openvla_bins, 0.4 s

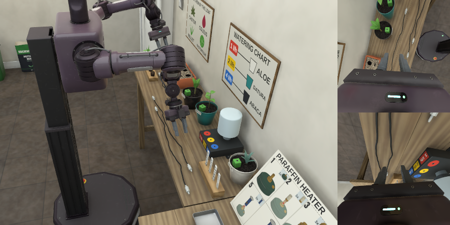R 60 94 1448, 21 96 17, 85 -27 45, 40. L -25 -347 1684, 29 92 27, -90 36 -26, 30. Base. Camera 1000, 3 -81 -58

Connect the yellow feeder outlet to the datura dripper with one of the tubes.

114 98 158 132 108 117 92 129 147 172 175 129 158 70 128 128 128
